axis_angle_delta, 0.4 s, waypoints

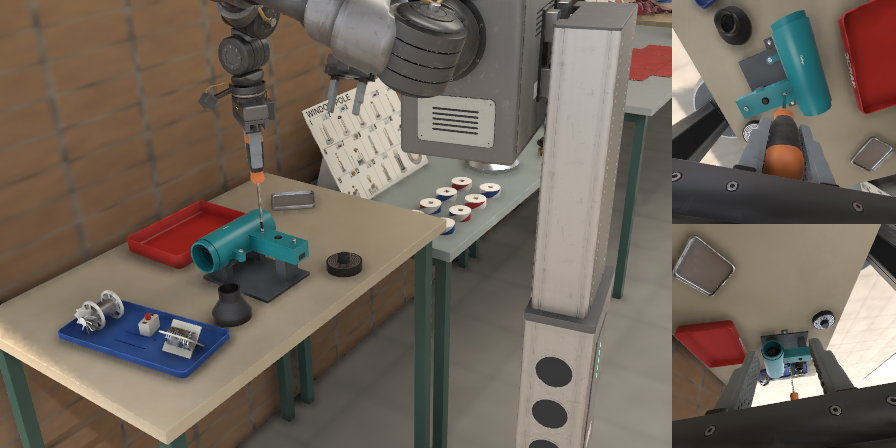R 470 -312 259, 0 53 -85, -100 0 0, 54. L 500 27 256, -1 2 -100, 71 -70 -2, 29. Base. Camera -284 1199 791, 42 -80 -44, -90 -44 -4

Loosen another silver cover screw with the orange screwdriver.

right position: 0.0 0.1 0.0; rotation: -0.26 -0.11 -0.96 0.1
left position: 0.0 -0.2 0.0; rotation: 0.00 0.00 -1.00 55.6; gripper: 0.0
base: 0.0 0.0 0.0
